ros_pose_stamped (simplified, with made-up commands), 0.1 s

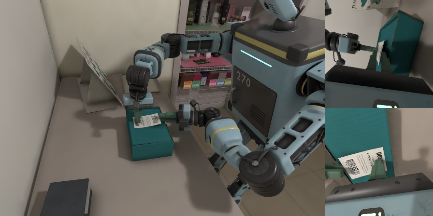R 563 -73 952, 0 -1 -100, 100 -5 1, 0. L 459 -59 960, 89 -42 -16, -17 1 -99, 13. Base. Camera 684 559 1459, -28 -78 -56, -95 29 7
right_pose: {position: {x: 0.5631, y: -0.0728, z: 0.9524}, orientation: {x: 0.723, y: 0.690, z: -0.003, w: 0.007}}
right_gripper: {position: 0.0000}
left_pose: {position: {x: 0.4586, y: -0.0585, z: 0.9599}, orientation: {x: -0.429, y: 0.629, z: -0.558, w: 0.330}}
left_gripper: {position: 0.0132}
base: {forward: 0.0000, left: 0.0000, turn_left: 0.000}

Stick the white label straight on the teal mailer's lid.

right_pose: {position: {x: 0.5573, y: -0.0727, z: 0.9614}, orientation: {x: 0.723, y: 0.690, z: -0.003, w: 0.007}}
right_gripper: {position: 0.0280}
left_pose: {position: {x: 0.4435, y: -0.0316, z: 0.9659}, orientation: {x: -0.430, y: 0.628, z: -0.558, w: 0.330}}
base: {forward: -0.0001, left: 0.0000, turn_left: 0.000}
